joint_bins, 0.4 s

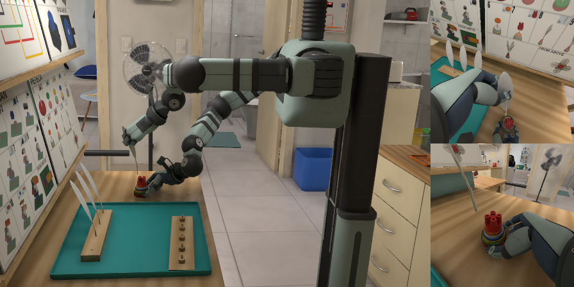R joints 52 21 84 84 27 88 21, 533 -111 812, 68 19 -70, 27 -96 0, 28, tips 14 11 105, 14 67 106, 6 37 53, -8 36 47. L joints 89 5 82 86 68 42 57, 574 -62 1001, 39 -63 -67, -62 -72 31, 0, tips 12 -35 104, 19 -45 105, 5 -44 105, -8 -37 46. Torso joints 818. Base. Camera 325 1257 1364, -1 -96 -27, -100 0 4

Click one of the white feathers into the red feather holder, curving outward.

128 128 128 128 128 128 128 44 127 127 128 128 128 128 128 128 128 128 129 127 127 122 129 129 135 130 138 0 128 128 128 128 128 128 128 128 128 128 128 128 128 128 128 128
